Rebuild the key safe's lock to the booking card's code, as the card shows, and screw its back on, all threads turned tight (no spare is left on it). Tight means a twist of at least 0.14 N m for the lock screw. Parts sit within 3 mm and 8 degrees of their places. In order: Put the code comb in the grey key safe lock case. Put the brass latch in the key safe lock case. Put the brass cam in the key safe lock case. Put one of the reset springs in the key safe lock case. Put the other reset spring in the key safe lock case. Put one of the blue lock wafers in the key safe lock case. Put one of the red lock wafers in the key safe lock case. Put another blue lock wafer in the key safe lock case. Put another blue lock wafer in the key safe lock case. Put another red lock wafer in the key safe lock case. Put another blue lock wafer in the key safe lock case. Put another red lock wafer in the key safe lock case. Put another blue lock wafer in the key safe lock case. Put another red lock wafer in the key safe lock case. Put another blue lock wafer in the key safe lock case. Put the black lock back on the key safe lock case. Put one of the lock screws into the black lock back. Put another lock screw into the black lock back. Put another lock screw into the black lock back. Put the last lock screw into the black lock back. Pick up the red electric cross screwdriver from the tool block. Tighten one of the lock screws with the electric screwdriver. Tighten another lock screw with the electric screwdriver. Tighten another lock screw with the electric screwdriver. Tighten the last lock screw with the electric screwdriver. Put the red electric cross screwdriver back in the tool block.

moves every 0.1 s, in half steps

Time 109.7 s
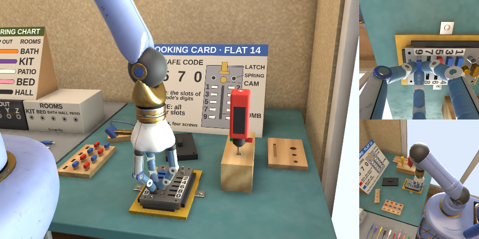C521 R482595406499600501568500573005t500489646i510506646m493504645e444461411

R501506498
R500508500
R500510500t500509495m503498498
R500508500
hold
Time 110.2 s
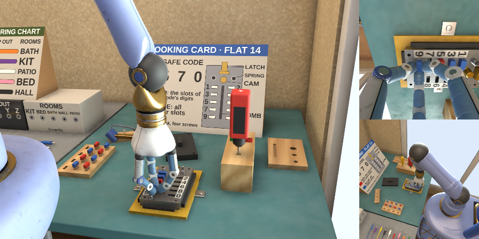C521 R482597405499600501568500573005t500489645i510506646m493504645e445463412

hold
Rt500508496i492492494
Rt500504498i496496497m501499499
Rt500499500i501500500m499500500
Ri501500500m499501500
Rt500498500i501500500m498501500
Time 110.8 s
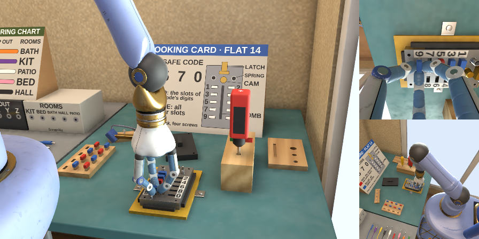C521 R482597405499600501568500573007t500487646i511507646m492504645e446463412

Rt500498500i502501500m498501500
Rt500497500i503501500m497502500
Rt500497500
Rt500497500
Rt500497500
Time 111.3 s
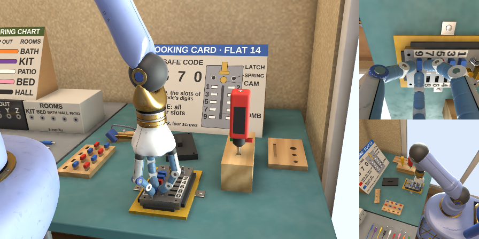C521 R482597405499600501568500573014t500485645i514508646m489506645e446463412

hold
Rt500497501
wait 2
R498492499t500496502m497502501
R497484501500502500500t500499500i496498498m501499499
R489474506500510500500t500504498i491495496m506496497
R477470514500520500500t500509496i487493493m511493494
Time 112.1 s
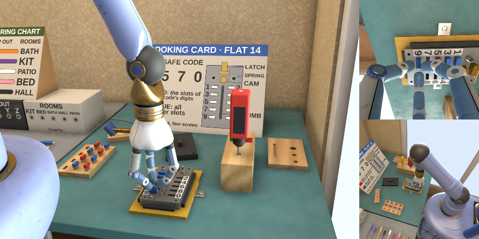C521 R481593406499600501572500569008t500485644i509505644m491505644e443460411

R461472527500536500500t500498501i502501501m498502501
R446478536498550499500t500496503i508504504m492505504e419492513
R437482543498560499500i508505504e410498513
R431486548500564500500e412500510
R431490548500564500500
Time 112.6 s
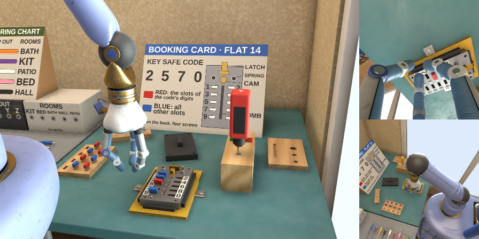C521 R466588417500600500596500527018t500482647i514508646m485508647e423458413

R431492548500566500500
R431494548500566500500
R431498548500566500500
R432500546500566500500
R432502546502564501500
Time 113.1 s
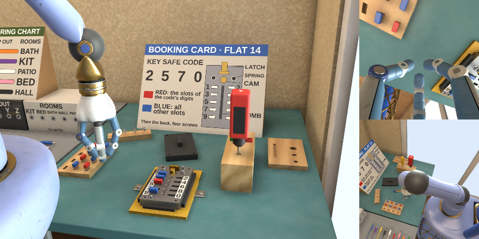C521 R447587429500600500595500468018t500482647i515508646m485509647e401460412

R434506546502562501500e429526495
R437512543500560500500
R452520534500548500500
R468528521502532501500
R485526511502516501500
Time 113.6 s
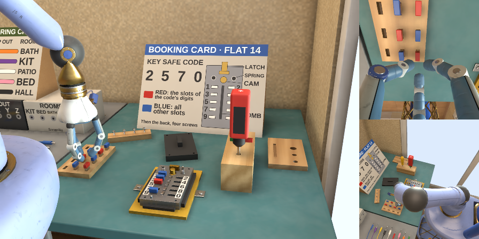C521 R434592438500600500573500432018t500482647i515508646m485509647e387468412

R494520504
hold
R503504499500500500500
hold
R500500500
hold
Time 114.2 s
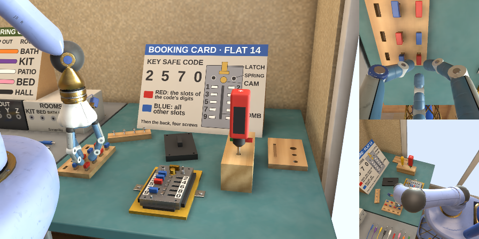C521 R434594438500600500573500431018t500482647i515508646m485509647e387470414

R501508498
R501518498
R500522500
R498520499
R500514500
